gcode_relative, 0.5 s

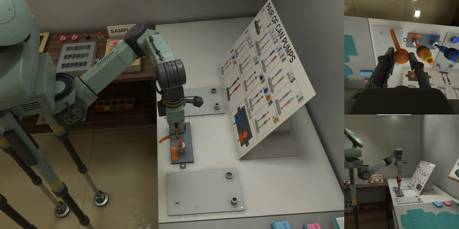R 586 -207 265, 0 0 -100, 8 100 0, 36. Base. Camera 505 -793 1053, 8 64 -77, 98 -20 -7

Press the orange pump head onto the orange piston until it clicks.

G91 G1 X18.1 Y57.1 Z40.5 A-0.1 B0.6 C-19.0 S20.4
